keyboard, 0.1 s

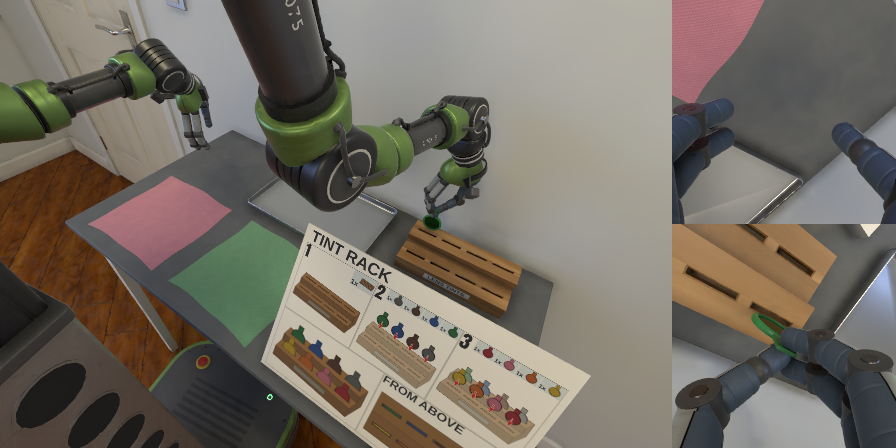R 268 524 565, -21 98 -1, -97 -21 -9, 0, tips 0 -4 144, 12 6 146, -12 4 145. L -312 492 778, 7 99 16, -3 -16 99, 69, tips 0 44 146, 12 -43 147, -12 -43 147. Base. Camera 661, 5 72 69, 100 -7 0

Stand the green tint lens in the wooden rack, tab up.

R> a1 f2
